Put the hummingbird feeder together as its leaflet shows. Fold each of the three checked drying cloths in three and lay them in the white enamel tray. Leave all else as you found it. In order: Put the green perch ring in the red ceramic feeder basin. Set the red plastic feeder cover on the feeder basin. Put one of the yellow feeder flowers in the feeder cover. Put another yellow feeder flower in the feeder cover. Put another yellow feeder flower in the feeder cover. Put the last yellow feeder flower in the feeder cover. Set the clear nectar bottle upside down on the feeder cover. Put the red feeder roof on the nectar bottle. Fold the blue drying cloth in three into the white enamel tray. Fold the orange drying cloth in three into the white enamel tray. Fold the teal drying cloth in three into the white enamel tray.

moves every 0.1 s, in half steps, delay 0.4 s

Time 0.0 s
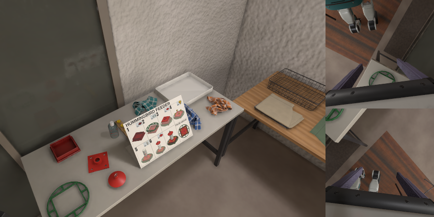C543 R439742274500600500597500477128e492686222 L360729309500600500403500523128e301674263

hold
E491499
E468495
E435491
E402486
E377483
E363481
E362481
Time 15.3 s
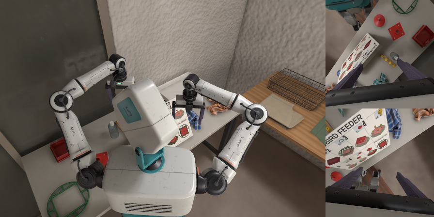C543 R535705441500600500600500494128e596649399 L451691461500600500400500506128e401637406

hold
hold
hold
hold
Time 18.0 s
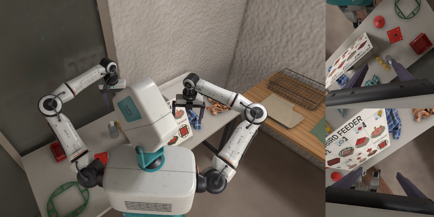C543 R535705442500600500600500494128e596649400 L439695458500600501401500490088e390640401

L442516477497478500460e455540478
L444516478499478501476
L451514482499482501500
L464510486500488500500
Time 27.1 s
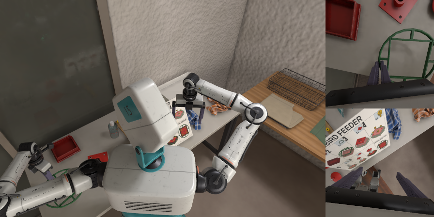C543 R535705442500600500600500494128e596649400 L350759389500600500589500453008e365676317

L471492528501470501500
L471492528501472501500
L473494527500472500500
L474496528500470500500
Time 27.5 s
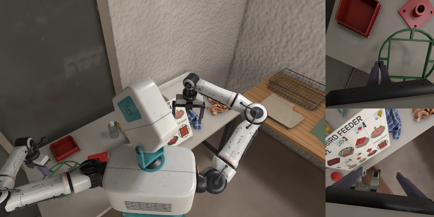C543 R535705442500600500600500494128e596649400 L344757395500600500597500474008e362676323

L477496528499470501500e488512527
L484500529499470501500
L489504530501470501500
L491506530501472501500
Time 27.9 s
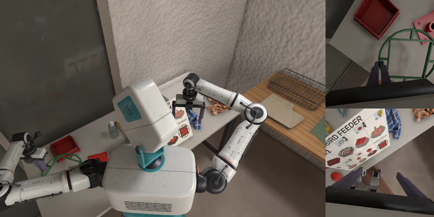C543 R535705442500600500600500494128e596649400 L338756401500600501600500496008e359677330

L491504530500472500500
L492506533500470500500
L492506533500470500500
L491506530501472501500
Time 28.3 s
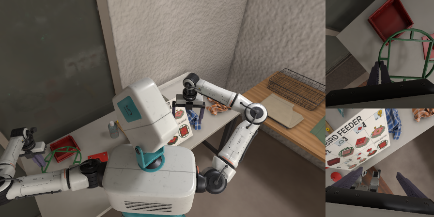C543 R535705442500600500600500494128e596649400 L334756408500600500598500520008e357679336

L491506530501472501500
L493504531500470500500
L493504531500470500500
L491506530501470501500
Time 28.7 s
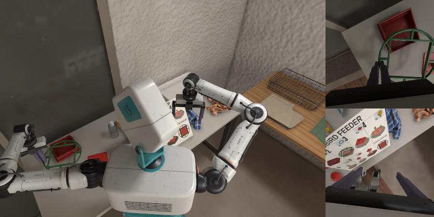C543 R535705442500600500600500494128e596649400 L332757415500600500591500541008e355681343

L490506532501472501500
L491508530500472500500
L494514527500474500500
L496524516
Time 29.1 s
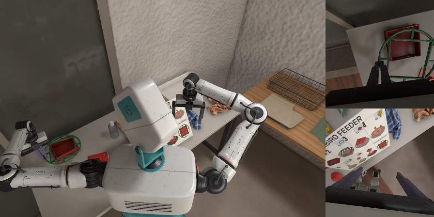C543 R535705442500600500600500494128e596649400 L331758421500600500580500560008e354683350

L497530506501496501500
L500520500
hold
hold
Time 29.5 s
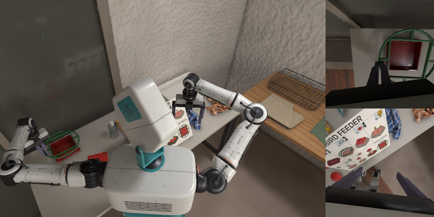C543 R535705442500600500600500494128e596649400 L329760428500600500565500576008e353685357

L500500500
hold
L500500500500500497500
L500500500
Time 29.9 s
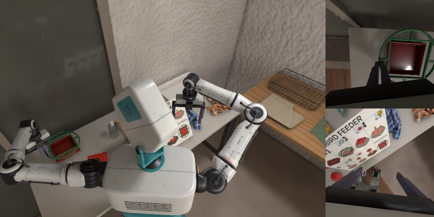C543 R535705442500600500600500494128e596649400 L329765428499600500564500577008e353685358

L500500500500500500500
hold
hold
L501502501
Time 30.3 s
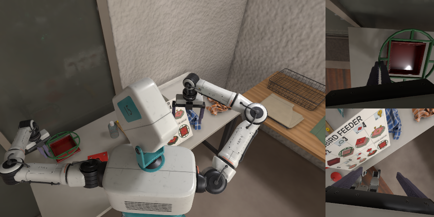C543 R535705442500600500600500494128e596649400 L329765428500600500563500577008e353685358

L503506500
L503508500
L501506499
L500506500
L500506500
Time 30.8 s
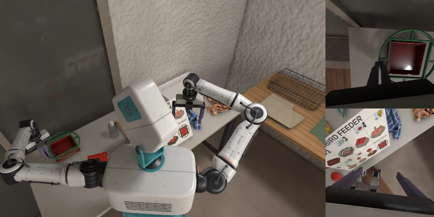C543 R535705442500600500600500494128e596649400 L329765429500600500564500577008e353685358

L501506501
L500506500
L500506500
L500506500
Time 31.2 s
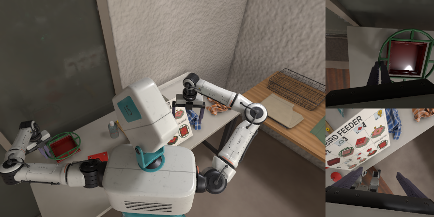C543 R535705442500600500600500494128e596649400 L329766428500600500564500577008e353686358

L500506500
L500504500
L500502500
hold
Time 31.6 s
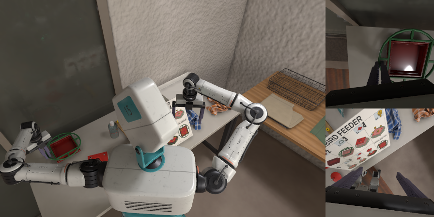C543 R535705442500600500600500494128e596649400 L329768428500600500564500577008e353686358

hold
L500504500
L500508500
L500510500
